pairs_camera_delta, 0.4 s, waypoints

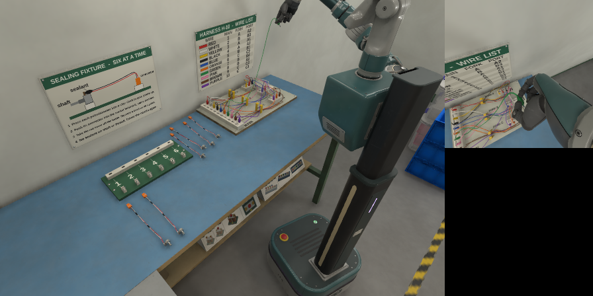R 268 -608 1354, -43 85 30, 0 -33 94, 0, tips 18 37 105, 19 56 108, 6 45 62, -10 44 56, -22 41 51. Base. Camera 1608, -1 -76 -65

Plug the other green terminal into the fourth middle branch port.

position x=-31 y=-7 z=+30 rotation rx=+0.2 ry=+0.1 rz=+0.1 thumb thumb_x=+2 thumb_y=+15 thumb_z=-8 index index_x=+2 index_y=-15 index_z=-10 middle middle_x=+0 middle_y=+0 middle_z=+0 ring ring_x=+0 ring_y=+0 ring_z=+0 little little_x=+0 little_y=+0 little_z=+0 | base forward=+0 left=+0 turn_left=+0.0
